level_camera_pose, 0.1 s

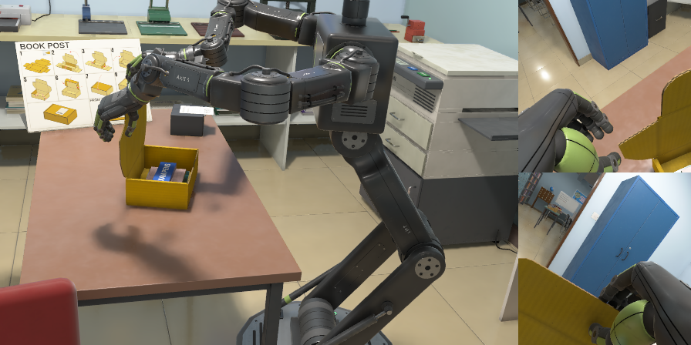R -288 481 1595, -58 81 -9, -81 -58 2, 20, tips 15 29 124, 21 63 125, 4 64 125, -12 64 121, -27 66 110. L -291 532 1386, 0 94 35, 100 1 -1, 25, tips 15 -27 124, 21 -66 126, 4 -67 126, -12 -67 122, -27 -70 109. Base. Camera 762, 3 40 91, 100 -8 0
R428620649442581491419442502020t500500500i500500500m500500500r500500500l500500500 L427633596500594535600501499025t500500500i500500500m500500500r500500500l500500500 B500500500

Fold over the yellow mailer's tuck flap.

R428621649439579491421439502013t500503500i500497500m500496500r500497500l500497500 Li500500501r500499500
